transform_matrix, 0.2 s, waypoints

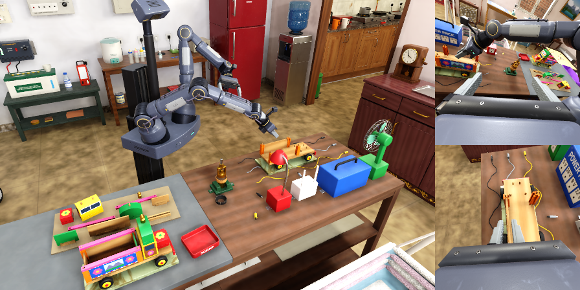R 663 174 175, 39 51 -77, 80 -61 0, 17. L 369 193 357, 54 -74 -40, -68 -66 31, 110. Base. Camera 1063 -1225 995, -41 74 -53, 88 48 0
right matrix: 0.465 0.795 0.389 0.663 0.613 -0.606 0.506 0.174 0.638 0.003 -0.770 0.175; gripper: 0.017
left matrix: 0.496 -0.680 0.540 0.369 -0.101 -0.663 -0.741 0.193 0.862 0.313 -0.398 0.357; gripper: 0.110
base: 0.000 0.000 0.000

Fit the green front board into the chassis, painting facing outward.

right matrix: 0.466 0.795 0.388 0.662 0.614 -0.606 0.505 0.172 0.637 0.002 -0.771 0.179
left matrix: 0.495 -0.680 0.541 0.369 -0.102 -0.664 -0.741 0.193 0.863 0.312 -0.398 0.357
